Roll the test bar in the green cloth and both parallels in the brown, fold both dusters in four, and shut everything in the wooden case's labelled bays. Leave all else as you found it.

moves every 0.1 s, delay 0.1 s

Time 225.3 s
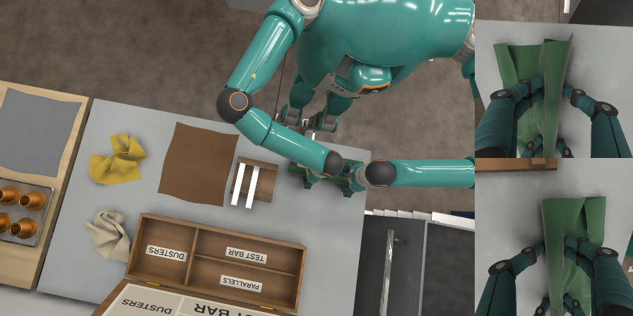C581 R556733274500600500520500598029t500476645i512523646m488523646e493655308 L590732268500600500480500402027t500522645i512478646m488478647e662658274

Rt500504500i500496500m500495500 L500501500t500495500i500505500m500505500
Rt500504500i500496500m500495500 Lt500494500i500506500m500506500
Rt500505500i500495500m500495500 Lt500498499m500507499
R500500499t500501500i500495500m500494500 Li500507499m500504499
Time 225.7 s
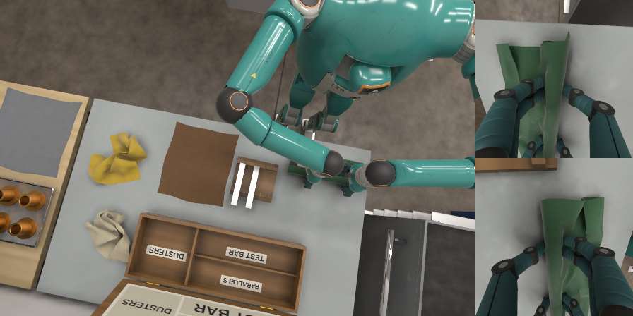C581 R556733274500600500520500598025t500478646i512520647m488520647e493655308 L590732268500600500480500402024t500522647i512480647m488480648e662658274

Ri500494499m500498499 Lt500495498i500503498
Ri500493499 Lt500484495i500510496m500511496
Ri500493499 Lt500475490i500517493m500518493
Rt500504499i500498499m500498499 Lt500469485i500523491m500523490
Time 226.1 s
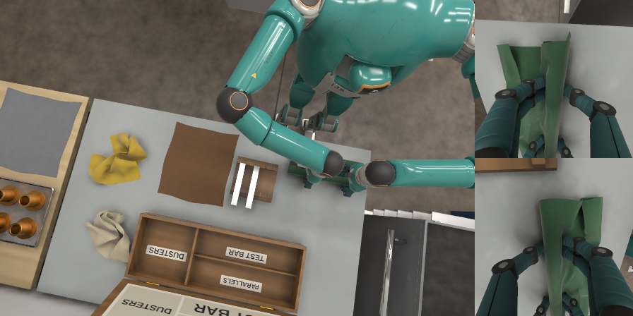C581 R556733274500600500520500598025t500477647i512519647m488519647e493655308 L590732268500600500480500402024t500523646i512482647m488481647e662658274

R500498499t500514495i500490496m500490497 L500498499
R499495498t500524490i500483493m500483494 L500495498
R499489497t500530486i500478490m500478491 L499489496
R499484495 L499484495
